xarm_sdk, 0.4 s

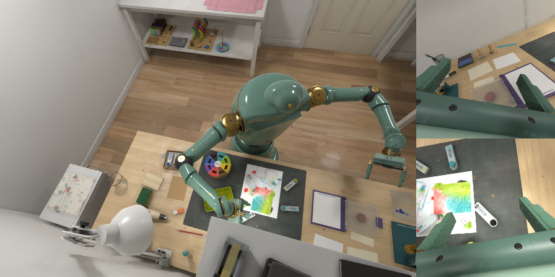R 557 -327 935, 28 50 -82, 88 -47 1, 106. L 622 323 1004, 69 -70 -20, -68 -53 -51, 110. Base. Camera 665 -459 2060, -46 7 -89, 32 94 -9
right.set_servo_cartesian([556.6, -326.9, 935.1, 179.4, -34.7, 62.1])
right.set_gripper_position(820)
left.set_servo_cartesian([621.5, 322.5, 1004.2, -111.2, -57.0, -117.6])
left.set_gripper_position(850)
base.move(0.0, 0.0, 0.0)

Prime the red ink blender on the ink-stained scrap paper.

right.set_servo_cartesian([546.6, -305.0, 920.4, 169.1, -31.6, 94.3])
right.set_gripper_position(323)
left.set_servo_cartesian([621.8, 322.5, 1003.4, -111.3, -57.0, -117.6])
